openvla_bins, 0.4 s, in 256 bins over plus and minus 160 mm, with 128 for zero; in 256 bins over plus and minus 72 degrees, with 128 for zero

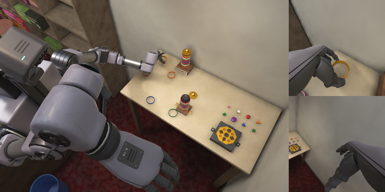R 5 146 449, 9 52 85, 94 25 -25, 96, tips 15 -12 123, 26 105 124, 5 106 125, -16 106 122, -40 102 103. L 128 -273 1526, 55 30 78, 35 76 -54, 37, tips 14 -9 124, 23 -77 125, 5 -43 67, -11 -41 59, -27 -38 54. Base. Camera 1222, -9 -52 -85

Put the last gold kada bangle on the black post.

128 128 128 128 128 128 255 128 128 128 128 128 128 128 128 128 128 128 128 128 128 128 143 161 71 130 142 151 57 128 128 128 128 128 128 128 128 127 128 128 127 128 128 127 128 128 128
